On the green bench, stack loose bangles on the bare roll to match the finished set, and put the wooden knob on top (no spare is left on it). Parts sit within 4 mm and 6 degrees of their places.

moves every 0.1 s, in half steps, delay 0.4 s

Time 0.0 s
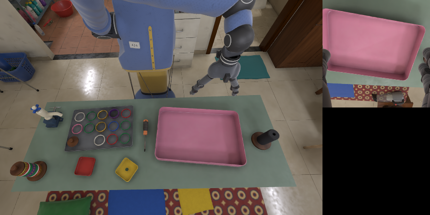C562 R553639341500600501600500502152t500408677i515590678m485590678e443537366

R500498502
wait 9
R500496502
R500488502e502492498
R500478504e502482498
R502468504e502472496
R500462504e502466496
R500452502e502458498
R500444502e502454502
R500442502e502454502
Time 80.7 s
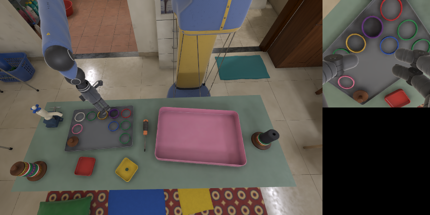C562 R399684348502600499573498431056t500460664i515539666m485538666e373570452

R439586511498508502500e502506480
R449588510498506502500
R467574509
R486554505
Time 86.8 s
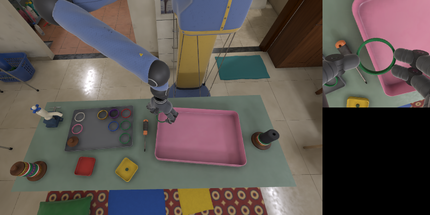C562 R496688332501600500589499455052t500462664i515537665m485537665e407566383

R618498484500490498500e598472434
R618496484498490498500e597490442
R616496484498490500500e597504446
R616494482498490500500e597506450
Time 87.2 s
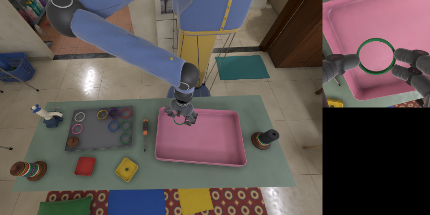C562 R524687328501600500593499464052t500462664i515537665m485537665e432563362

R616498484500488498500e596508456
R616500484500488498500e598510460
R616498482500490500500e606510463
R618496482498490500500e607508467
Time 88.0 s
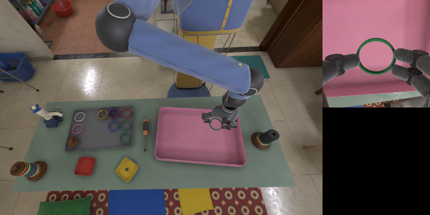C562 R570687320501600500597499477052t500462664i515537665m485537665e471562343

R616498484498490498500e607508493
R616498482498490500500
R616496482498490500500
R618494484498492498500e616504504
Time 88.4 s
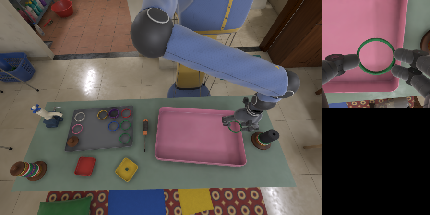C562 R597688316501600500599499485052t500462664i515537665m485537665e500563337

R614500486498494498500e623484513
R608502485498496500500e623482519
R583512489e591506516
R553514493
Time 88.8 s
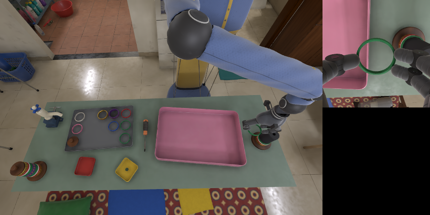C562 R621688312501600500600499493052t500462664i515537665m485537665e524565337

R522510496
R506504501
hold
hold
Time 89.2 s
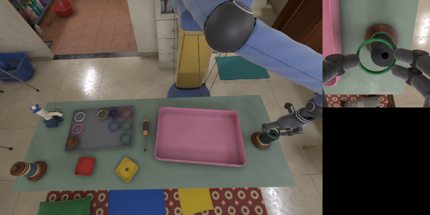C562 R641689309501600500600500495052t500462664i515537665m485537665e544563340

hold
hold
R500498502
R498500502
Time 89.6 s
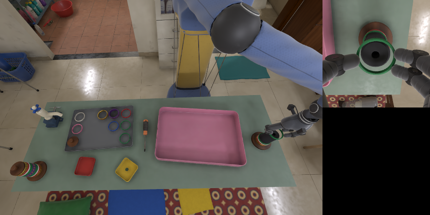C562 R643690309501600500600499495052t500462664i515537665m485537665e545564341

hold
hold
hold
R500506502i500496499m500497499
R500516500
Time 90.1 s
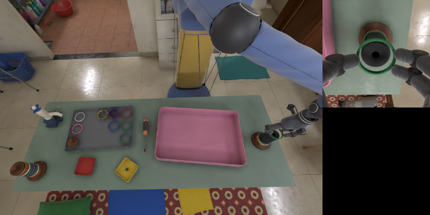C562 R643691309501600500600499495052t500462664i515537665m485537665e545564340

R500522500t500505498i500497500
R500522502
R500520502
R500522502i500497499
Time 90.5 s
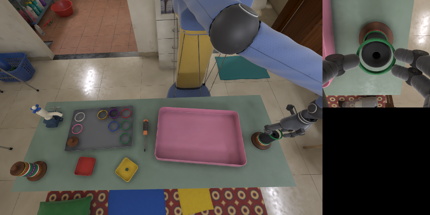C562 R643692308501600500600499495052t500462664i515537665m485537665e545565340

R500534502t500504498
R500546502m500497499
R502554502e514538505
R502554502e514536505
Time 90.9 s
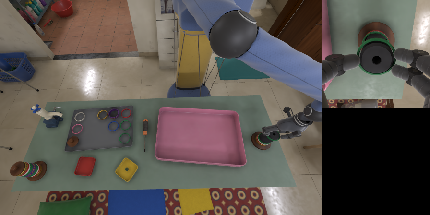C562 R643697308501600500600499495052t500462663i515537666m485537665e546569341

R502546502e512534505
R500532502t500503499i500498500m500498500
R500510502t500501500i500499500m500499500
R500496504t500499501i500501501m500501501
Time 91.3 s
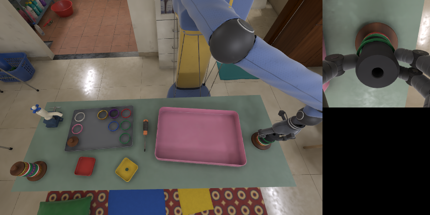C562 R643707308501600500600499495053t500462663i515537665m485537665e547574341

Rt500499503i500502504m500502504
Rt500496506i500504506m500504506
Rt500494509i500505508m500505508
Ri500504506m500504506
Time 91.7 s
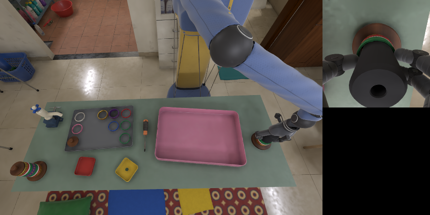C562 R643712308501600500600499495053t500462663i515538666m485537665e548579341

Rt500497504
Rm500501501
R502496502
R502486502
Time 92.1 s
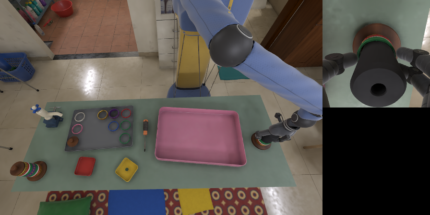C562 R643712308501600500600499495066t500455672i515544674m485543674e548578341

R500474502
R500450502
R500426502
R500406502e490442497
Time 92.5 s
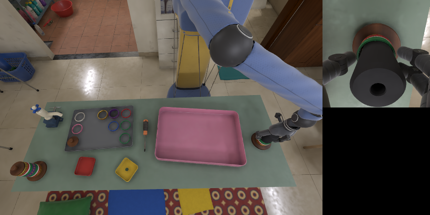C562 R643712308501600500600499495067t500454674i515544675m485544675e548578341

R496394504t500502496i500498496m500498496e488430499
R467408509t500505492i500495492m500495492
R430430516t500505492
R402462522502502500500t500504499i500499500m500498500
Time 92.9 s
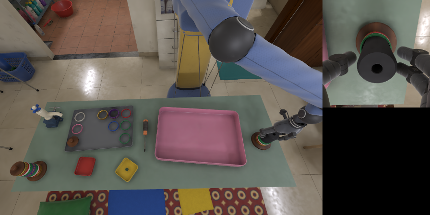C562 R643697308501600499600498495067t500455674i515544675m485544675e545569340

R390482523t500498502i500499498m500499498e391486487
R387496524502504500500t500501500i500499500m500499500e394492491
R389500525t500504501i500494498m500495498e390490496
R391502527502504500500t500500498i500500498m500500498
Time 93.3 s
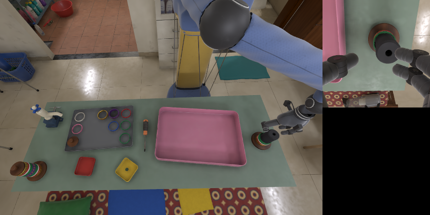C562 R631682311501600499600498495057t500460666i515540668m485539668e530558338

R391498525t500501499i500499499m500499499
R389496525502504502500t500497498i500502499m500502499e397494509
R389498525t500499498m500502500e400492513
R391498525502502502500e400494517
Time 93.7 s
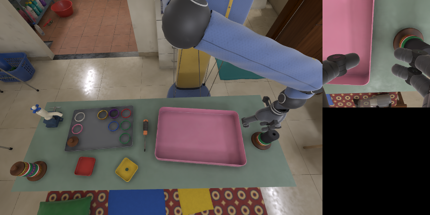C562 R607682316502600499600498492052t500462668i515536667m485536667e506555337

R391500525502502502500e400498521
R391498525502504500500e397498527
R391498525502504500500e399496531
R391498525
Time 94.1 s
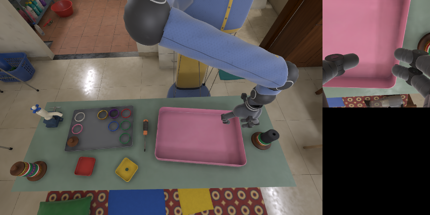C562 R583682320502600499600498490055t500460665i515538666m485538666e483553340

R393498525502502502500
R393498525500504502500
R393496525500504502500e399496549
R391498527e403496554
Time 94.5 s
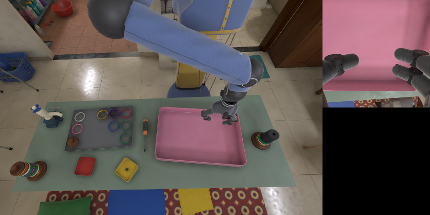C562 R560682325502600499599498488055t500460664i515538666m485538666e461552347

R391498525502504502500e405498558
R391498525e406502562
R391496525500504500500e406504570
R393496525e405504576
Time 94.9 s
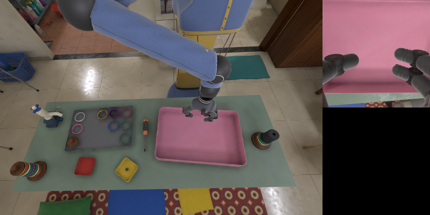C562 R536682330502600499599498486055t500460664i515538666m485538666e440551358

R393498525502504502500e413506575
R393498525e415508579
R394496523500502502500e416508585
R391498525500502502500e420510589
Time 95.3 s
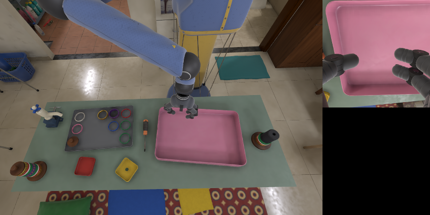C562 R513682335502600499599498484055t500460664i515538666m485538666e420551373

R391498525500504502500e428510590
R393498525e432514592
R393496525500504500500e435516597
R394496523e442518595
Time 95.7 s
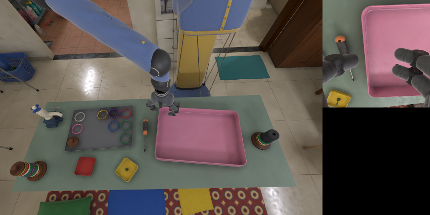C562 R492682339502600499598498482055t500460664i515538666m485538666e406552386

R391498525500504502500e448520594
R391500525e454522590
R393504525500504502500e458526591
R394508523e467526583
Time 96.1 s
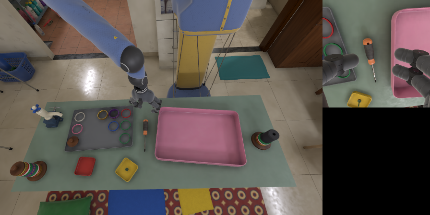C562 R466682344502600499598497479055t500460664i515538666m485538666e389556411

R393516525502504502500
R398526523
R402538522500504502500
R412556520
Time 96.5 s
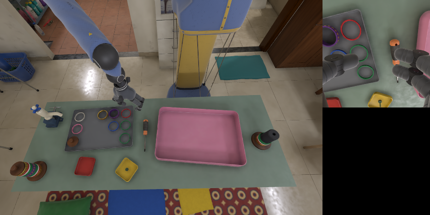C562 R443683349502600499597498477055t500460664i515538666m485538666e379560431

R422572517500504502500e489520533
R435580514e497514510
R447584513498502502500
R465574511
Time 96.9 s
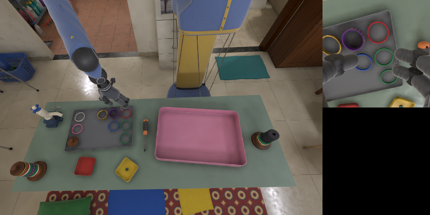C562 R424690353502600500597498475055t500460664i515538666m485538666e376565442

R483556507e501520490
R498530502e501516490
R502510502e502510496
Re500504500
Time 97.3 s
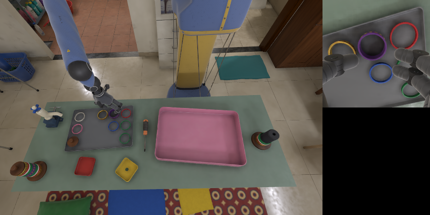C562 R410708355502600500596498473055t500460664i515538666m485538666e375569445

hold
hold
hold
hold
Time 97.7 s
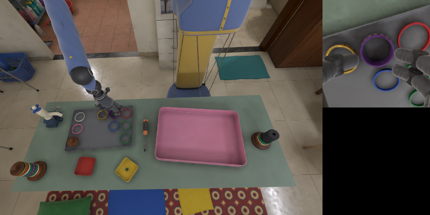C562 R409714356501600500596499473055t500460664i515538666m485538666e375572445

hold
R506494501
hold
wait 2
R502514502
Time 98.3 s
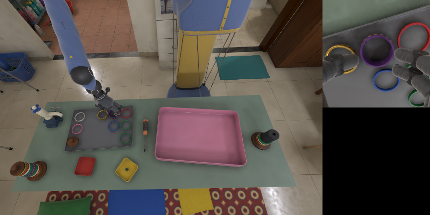C562 R409714356501600499596498473055t500460664i515538666m485538666e375572445

R502530504
R502536504
R502528502
R502514502
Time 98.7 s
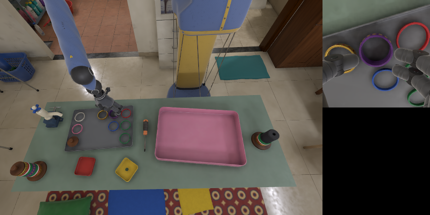C562 R409715356501600499596498473055t500460664i515538666m485538666e375572444

Re499528508
Re499526508
Rm500496494
Rt500502500i500499500m500499500
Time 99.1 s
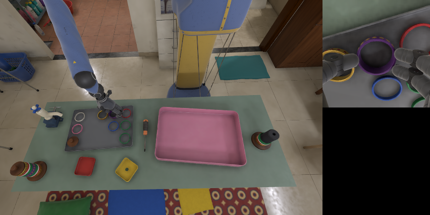C562 R409721356501600500596499473056t500460664i515538666m485538666e376573441

Rt500504499i500497499m500498501e499526508
Re499526508
Re499526508
Rm500498500e499524506
Re499526506
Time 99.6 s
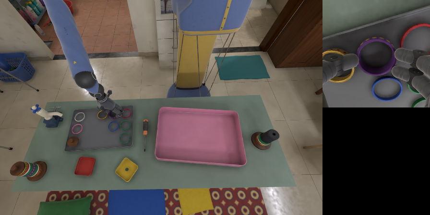C562 R409721356501600499596499473055t500460664i515538666m485538664e376573441

Re499526506
Re499526506
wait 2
R504488502i500498500
R504474502
R506454501t500503499i500498499m500498499e496504518
R514434499i500497499
R532416499t500504499m500497499
R551402492i500496499
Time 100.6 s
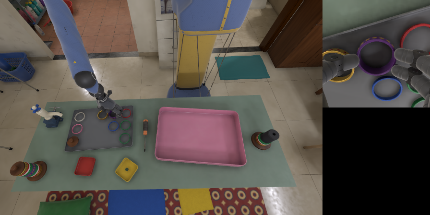C562 R409720356501600499596498473052t500462664i515537666m485537666e375573442

R565404488502498500500t500505498m500496499
R574410484502496500500t500506498i500495499
R588426484502496500500
R600440483502496500500e520478435
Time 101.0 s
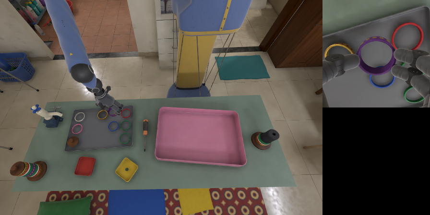C562 R412708355501600498596498473052t500462664i515537666m485537666e374573447

R610458479502496500500e525472420
R614470478e530470414
R616482478502496500500e532474410
R614488480e538482409
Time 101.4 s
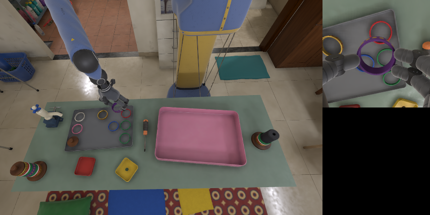C562 R427690352501600498597498475052t500462664i515537666m485537666e375570443

R616494480500496498500e546486406
R614496480500496498500e546488412
R614494480e552492410
R616498480500496500500e556494408
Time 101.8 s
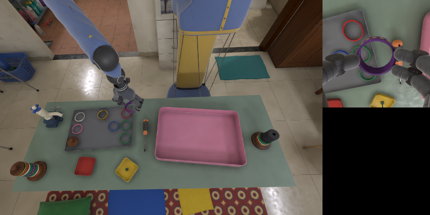C562 R453684347501600499598499478052t500462664i515537666m485537666e384562419

R616496478e564494407
R616496478500496498500e566496413
R614496480500496498500e569496418
R614498480e575500418
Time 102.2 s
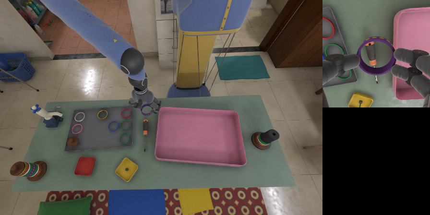C562 R477684342501600500598499480052t500462664i515537666m485537666e396560398

R614498480498496500500e579502421
R614496478e583504425
R614496478500496498500e586504429
R616498480500496498500e588506433
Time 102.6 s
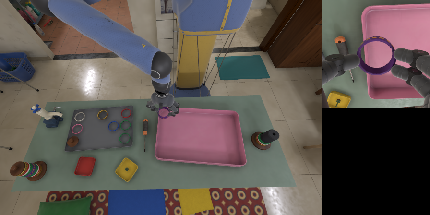C562 R501684337501600500598499483052t500462664i515537666m485537666e413558378

R614496480e592506438
R614498480498496500500e591508442
R614496478e595506446
R616496480500496500500e597506450
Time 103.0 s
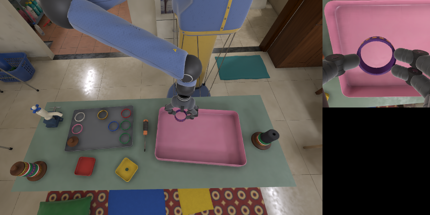C562 R522684333501600500599499485052t500462664i515537666m485537666e427558366

R616498480500496498500e596508456
R614498478e600508460
R614496478498496500500
R616496480
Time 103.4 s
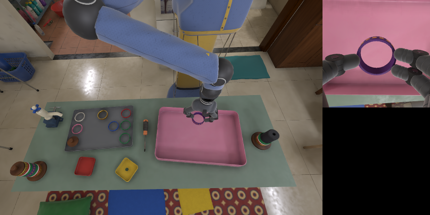C562 R549684327501600500599499487052t500462664i515537666m485537666e454558349

R614498480498496500500
R614498480e610494477
R614498478498496498500e612484484
R616496478
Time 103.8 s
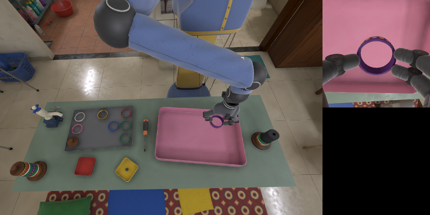C562 R574684322501600500600499490052t500462664i515537666m485537666e477560341

R614498480498496500500
R614494478
R614498480500498500500e610512500
R614498480498498498500e614510506
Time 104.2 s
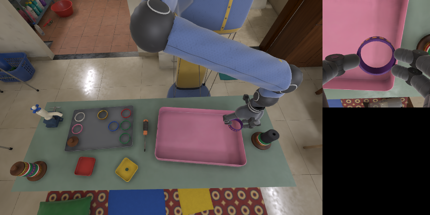C562 R595684318501600500600499492052t500462664i515537666m485537666e495558338

R614500480498498498500e615510512
R606504481498498500500
R582506485
R553512491
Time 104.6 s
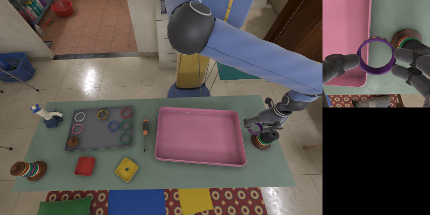C562 R621684313501600501600499494052t500462664i515537666m485537666e525560337

R522512498
hold
hold
hold
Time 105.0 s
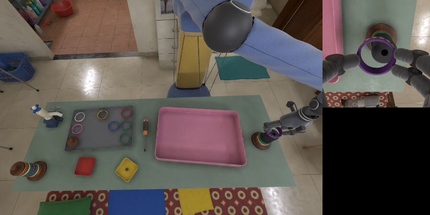C562 R641685309500600501600500495052t500462664i515537666m485537666e543563340

hold
hold
hold
R500498502
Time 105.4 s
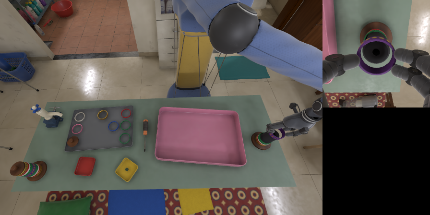C562 R643687308501600500600499495052t500462664i515537666m485537666e544564340

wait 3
R500508502
R500516500
R500522500t500505498i500496499m500497499
R500520500
R500522502t500504499m500498500
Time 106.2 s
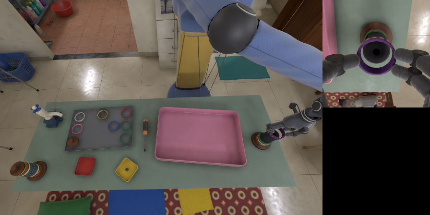C562 R643687308501600500600499495052t500462664i515537666m485537666e544564340

R500522504i500497499
R500528504
R500536502
R500546502
